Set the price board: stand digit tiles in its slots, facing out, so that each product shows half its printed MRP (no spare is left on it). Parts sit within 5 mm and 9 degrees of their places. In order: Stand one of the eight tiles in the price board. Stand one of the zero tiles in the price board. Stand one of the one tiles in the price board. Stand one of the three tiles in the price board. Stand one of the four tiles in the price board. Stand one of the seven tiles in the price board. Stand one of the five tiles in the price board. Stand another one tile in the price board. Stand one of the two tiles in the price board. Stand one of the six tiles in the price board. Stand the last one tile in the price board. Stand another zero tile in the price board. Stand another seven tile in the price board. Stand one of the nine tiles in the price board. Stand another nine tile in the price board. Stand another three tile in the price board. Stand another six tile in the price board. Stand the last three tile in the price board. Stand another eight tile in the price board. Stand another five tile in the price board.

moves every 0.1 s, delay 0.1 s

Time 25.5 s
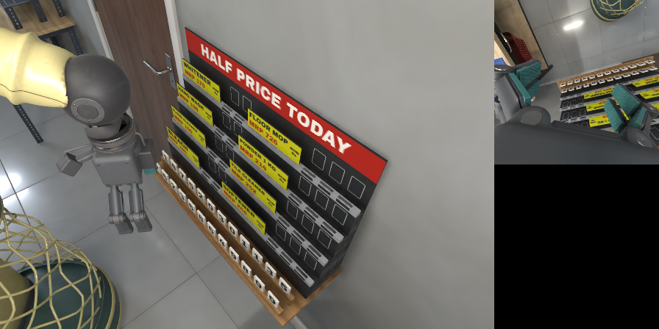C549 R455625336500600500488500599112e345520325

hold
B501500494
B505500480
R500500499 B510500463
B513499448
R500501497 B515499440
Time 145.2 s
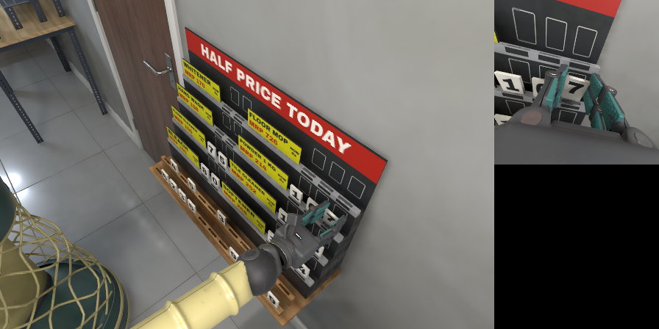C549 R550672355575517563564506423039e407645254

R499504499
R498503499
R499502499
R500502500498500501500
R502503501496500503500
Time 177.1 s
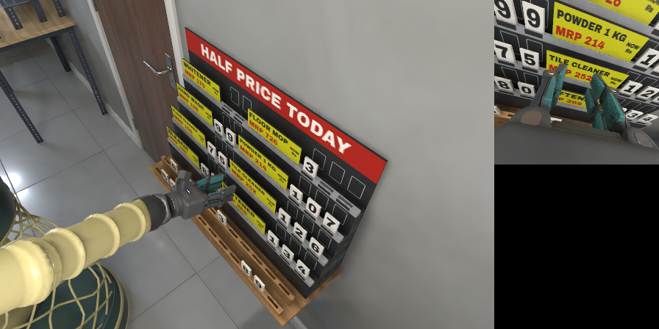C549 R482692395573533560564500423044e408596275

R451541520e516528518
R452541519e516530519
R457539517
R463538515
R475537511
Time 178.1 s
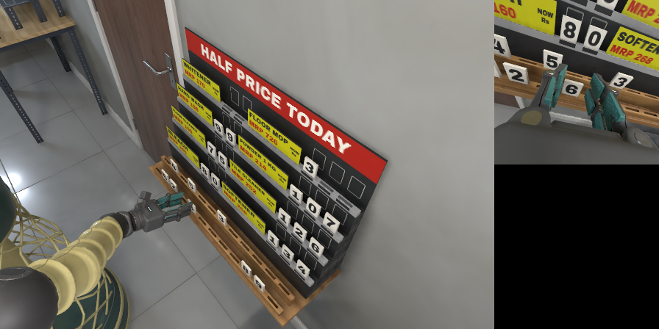C549 R449731408573533560564500423044e420627290

R500502500
R500501500
hold
hold
R501503502
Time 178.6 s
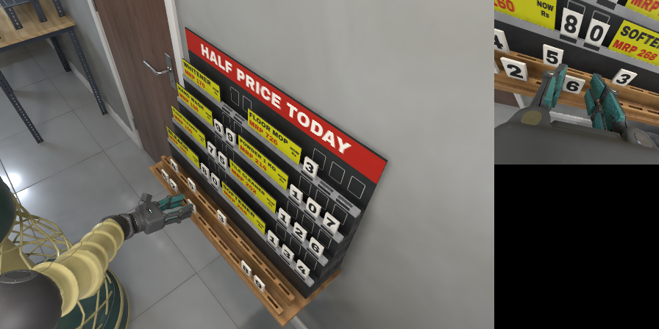C549 R449732408572533560564500423044e421629290

R503506504
R506509505
R508509506
R507508506
R506505506e502503507
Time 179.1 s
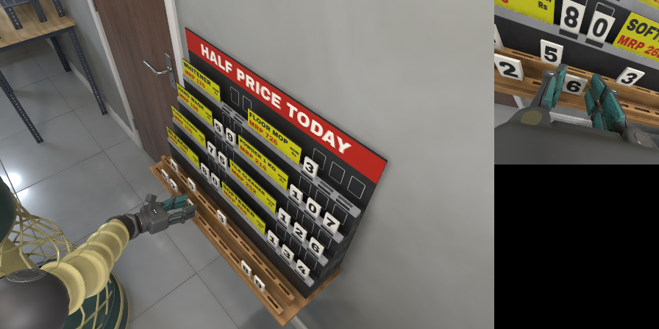C549 R452736410573533560564500423044e421632292

R503503504e502499508
R501501502500500499486e501500503
hold
hold
hold
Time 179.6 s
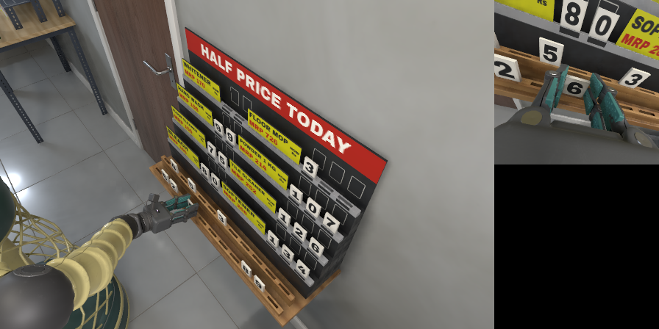C549 R453737412573533560564500423039e422633294

hold
hold
R500499500
R500494500
R500486500
R500476500
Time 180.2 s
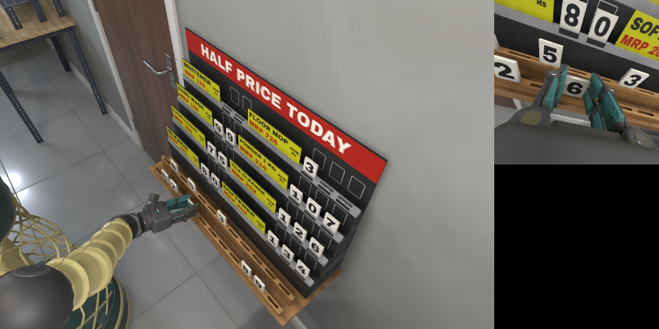C549 R453736412573533560564500423039e422632294

R500467500e496467498
R501461499e494462497
R503458499
R512458493
R523460487501500500500
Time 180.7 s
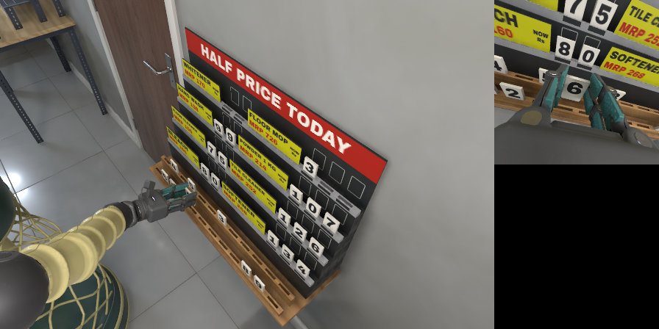C549 R454719411573533560564500423039e419616291

R534462481e485473476
R542464477502500499500e484477472
R546465475503500498500e484483469
R547466473503500498500e485490470
R547466473503500498500e486494470
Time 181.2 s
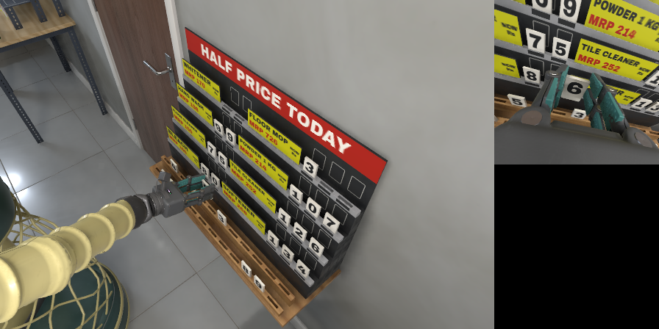C549 R472698401573530561564501423039e411603278

R547466473503500498500e487498472
R546466473504500498500e488502474
R546466474504500498500
R547466474503500498500
R547466474503500498500
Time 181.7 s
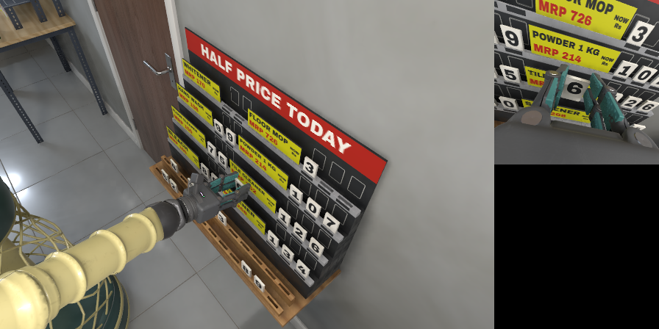C549 R498680387574524563564503423039e405602263

R546466474504500498500e495514482
R545466474504500498500e497515486
R545467475e499517489
R544469477502501498500e502519494
R541473482
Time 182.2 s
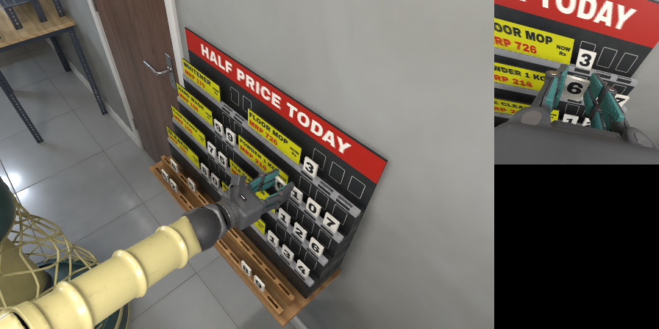C549 R523662372574519564564506424039e403609255

R538478489
R532486499
R527493508501500499500
R521498512
R515501512
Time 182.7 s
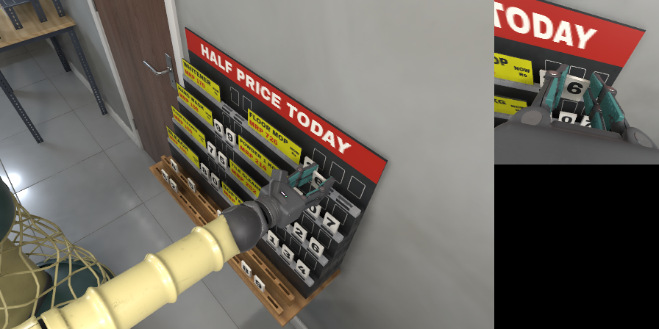C549 R543652368575518564564506423039e408618259

R508501509
R503500505
hold
R500500501
hold
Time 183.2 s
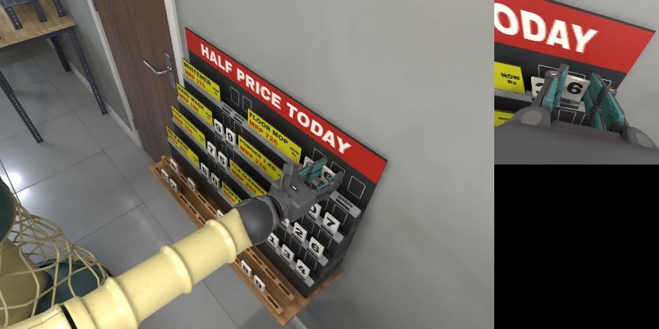C549 R547652371575517564564506423039e410621264

hold
hold
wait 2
R499502501
R499505500
R499505499
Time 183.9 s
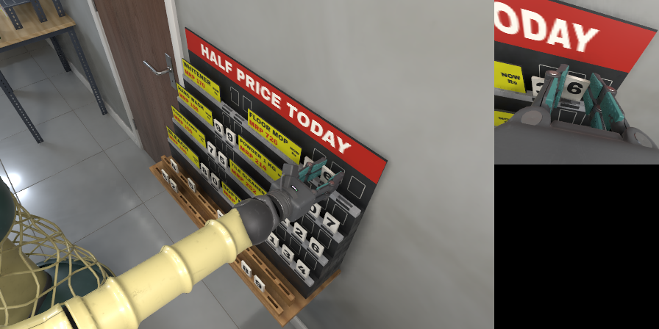C549 R547653372575517564564506423039e411622264

R499503498
R499502499
R501502500498500502500
R502503501495500503500
R502503503492500504500
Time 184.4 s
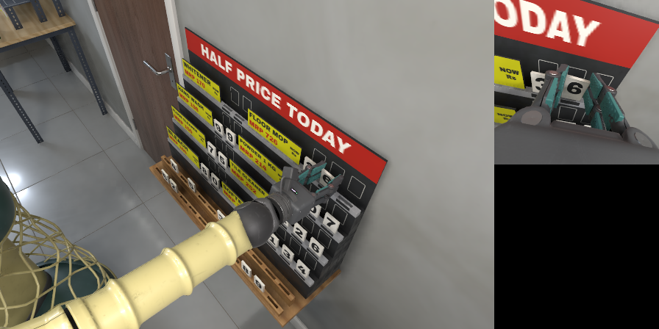C549 R548655371575519564564506423039e411622264

R502503504491500505500
R502503504492500505500
R502503503493501504500
R501503501
R500502500498500501515
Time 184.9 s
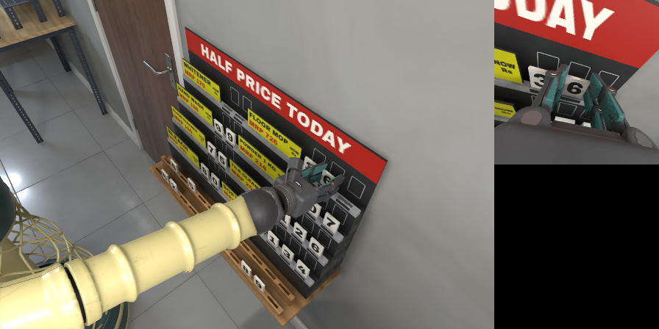C549 R549657373573532560564500423039e411607273

R500502500499500500505
hold
R499499502500500500500
hold
hold
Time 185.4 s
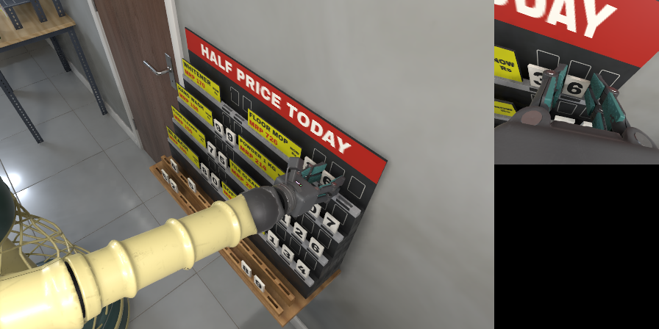C549 R548657373573533560564499423044e411605275

hold
R495498496
R490496492500500501500
R484495488
R478498487
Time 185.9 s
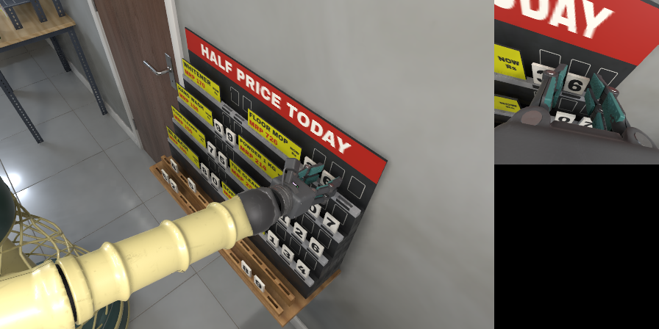C549 R546656371573534560564500423044e410603273

R473506491
R468516498
R463528507e493489494
R461535513
R458541517
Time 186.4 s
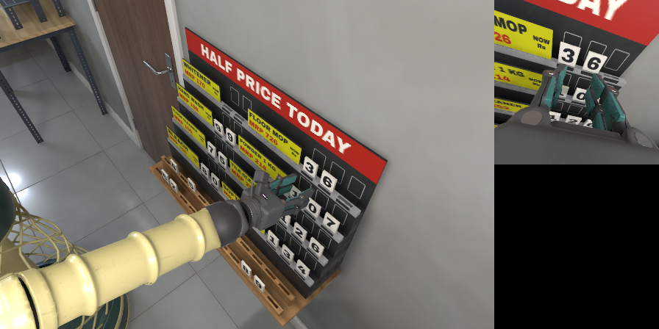C549 R529665370573534560564500423044e404596265

R457543517499500500500
R457544517e504500509
R458543518e506504510
R457544519e509509511
R457543518e510512510
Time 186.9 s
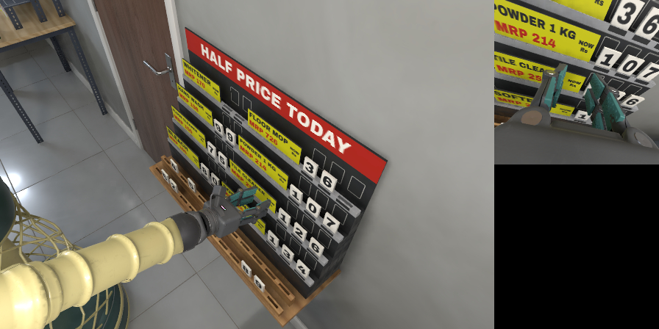C549 R506688379573534560564499423044e405596269

R457543518e511515511
R458543519e512518512
R461542518e513522513
R465539516e513524514
R473535512e511524511
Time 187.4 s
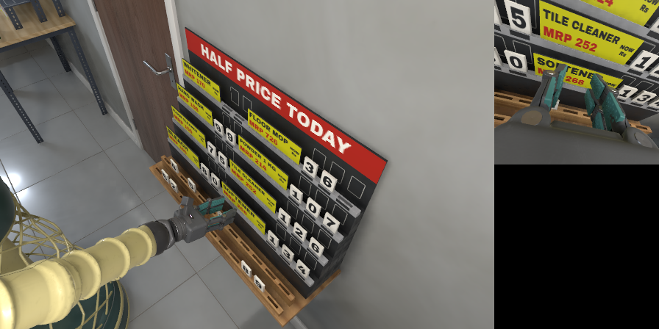C549 R483711388573534560564499423044e411605275

R479532510e510524509
R488526506e508522508
R495519503
R499511502
R500505501
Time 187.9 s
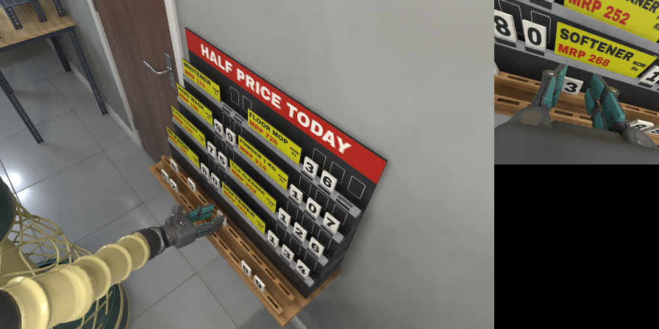C549 R476725392573534560564499423044e416616279

hold
R499501500
hold
hold
R502503502
R504506504
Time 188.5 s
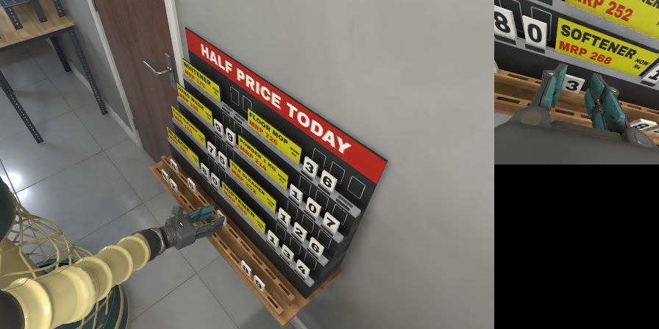C549 R476726392573534560564499423044e416617280

R505509506
R507509507
R507508506
R506505505
R504502503
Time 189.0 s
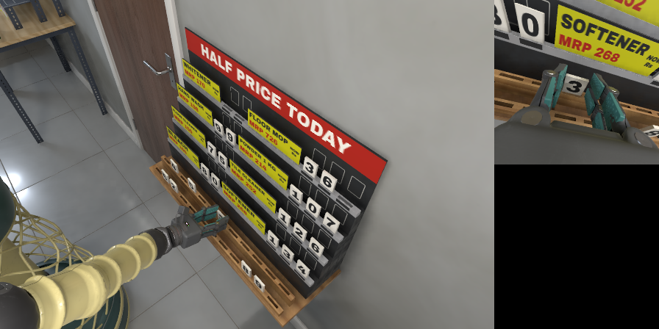C549 R479730395572534560564500423044e418622282

R502500502500500499486
hold
hold
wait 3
R500499500
R500494500
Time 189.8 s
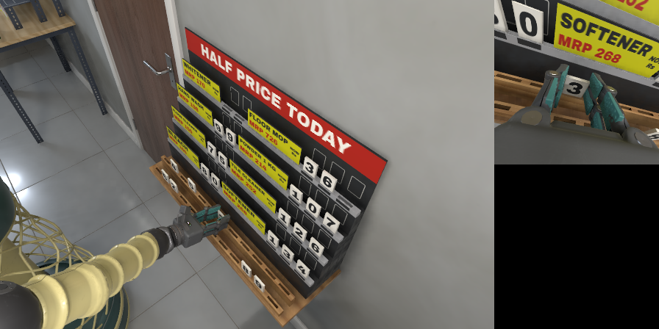C549 R480731396573533560564499423039e418623283

R500487500e498486501
R500477499e496477501
R500468499
R500462498
R501458497e488464493
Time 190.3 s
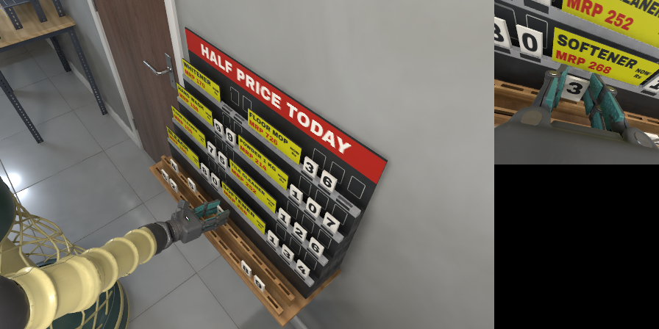C549 R480721395573533560564499423039e416614283

R509458493501500500500e487467490
R518459488e486474485
R530462481502500499500e486484478
R538464476503500499500e486492473
R542464474503499498500e487500470
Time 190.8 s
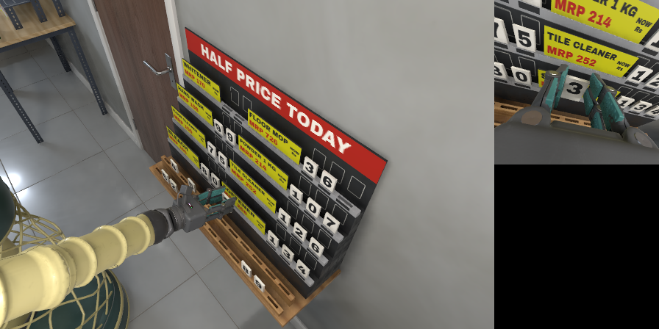C549 R487700390573532560564500423039e410599276

R543464473503499498500e489505472
R543465473504500498500e490510472
R544464473505501498500e492516473
R544464473504500497500e493520475
R543465474504500497500
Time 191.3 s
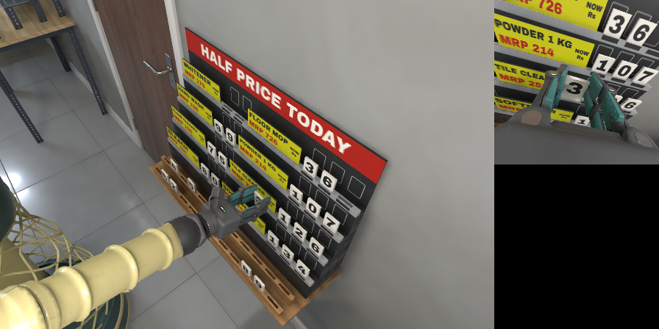C549 R511680376574526562564503423039e404602261

R543465474504500498500
R544465474504500498500e498536480
R542466475503500498500e501537486
R540468477503501498500
R537473483
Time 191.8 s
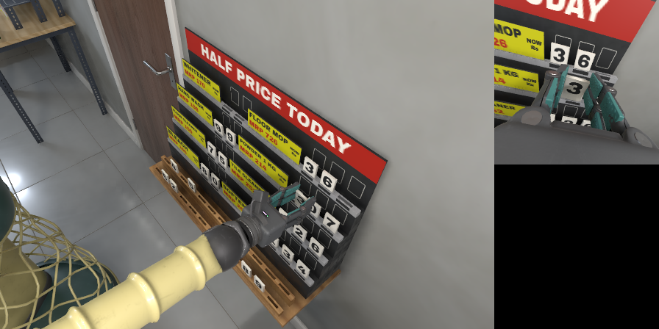C549 R534661361574520564564505423039e403618251

R535478490502500499500
R530487500
R526495508
R520499513
R514500513
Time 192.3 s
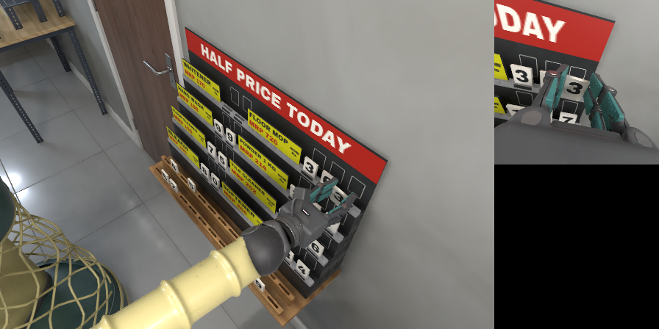C549 R552652357575518564564507424039e408631257

R507500509
R503500505
R501500501
R500500501
hold
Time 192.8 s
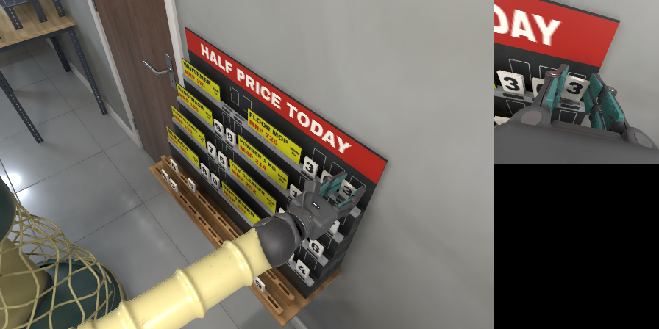C549 R557652360575518564564506423039e411633262

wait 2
R499500500500500499500
R499502499
R499503499499500499500
R499503499
R499503499
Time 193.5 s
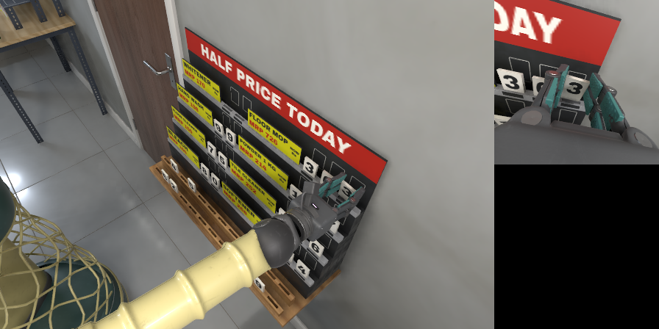C549 R556653360575517564564505423039e411634262

R499502499
R500502499499500500500
R501502500497500502500
R502502502495500503500
R502502503493500504500
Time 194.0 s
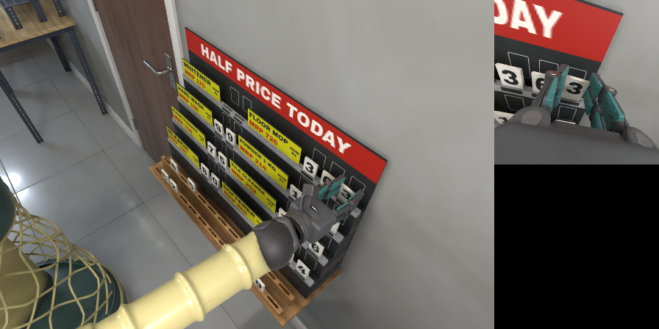C549 R556655360575519563564504423039e411633262

R502503505492500505500
R502503505492500505500
R501503503493500504500
R501503502496500502500
R500503501498500501515
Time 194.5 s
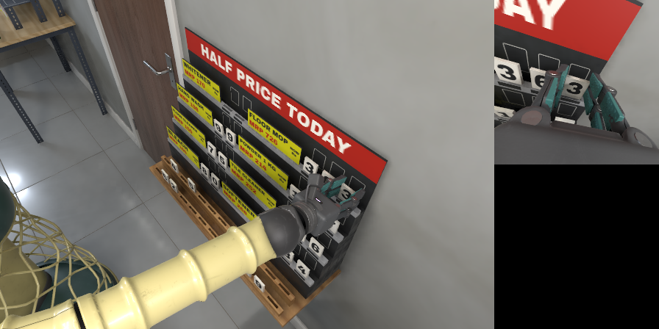C549 R557656361573532560564499423039e412619269

R500502500499500500505
R500500500500500500500
hold
hold
hold
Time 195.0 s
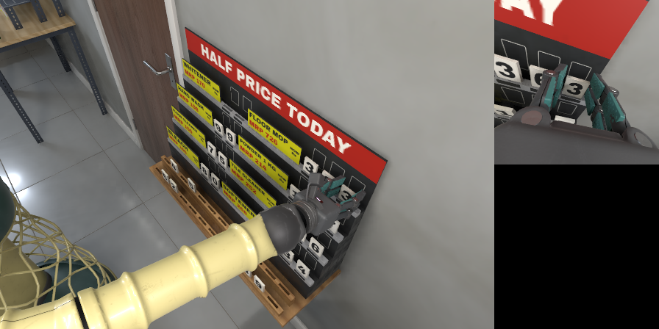C549 R557657362573534560564498423044e413618270

hold
hold
hold
R495498497500500501500
R490497493
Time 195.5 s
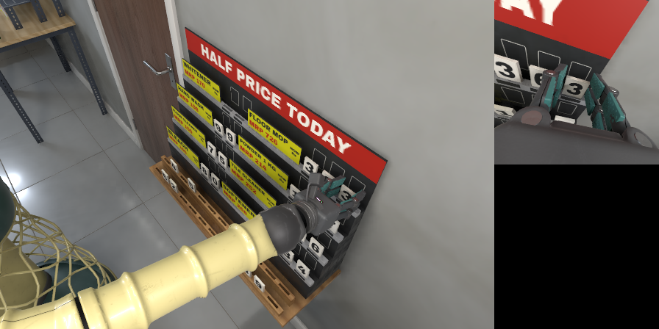C549 R558657362573534560564498423044e413618270

R484495488500500501500
R479497485
R474505486
R470518490500500500500
R466531493
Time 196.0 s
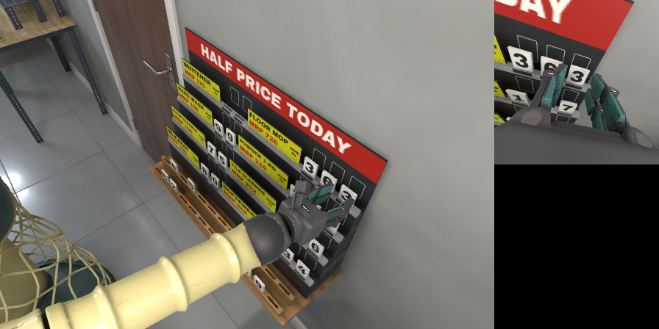C549 R548657355573534560564499423044e407611261

R464540496
R463545497
R461548499
R461548499
R461548498e495508489
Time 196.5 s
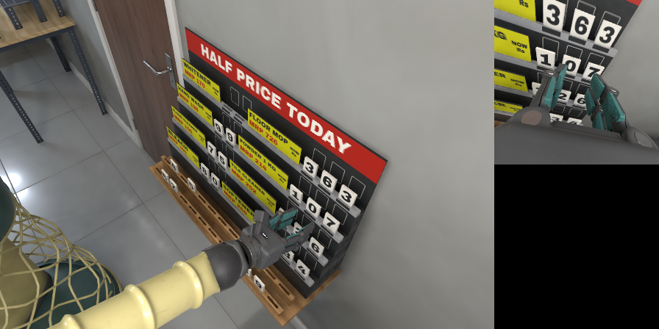C549 R529678353573534560564499423044e401611251

R462548498500500500500e496511490
R461548500e497515490
R462548499
R463547498
R467546499
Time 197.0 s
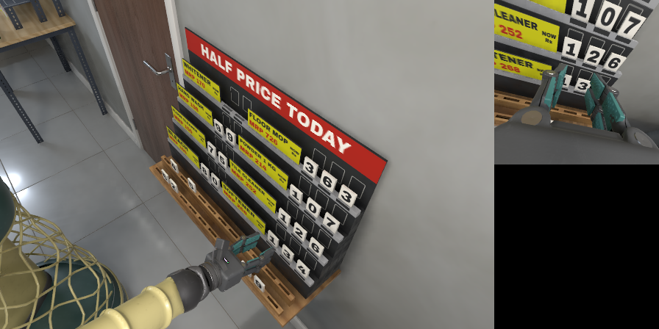C549 R508704352573534560564499423044e399618245

R473544500e501527495
R482540500e503525499
R490534501
R496527501
R499519500
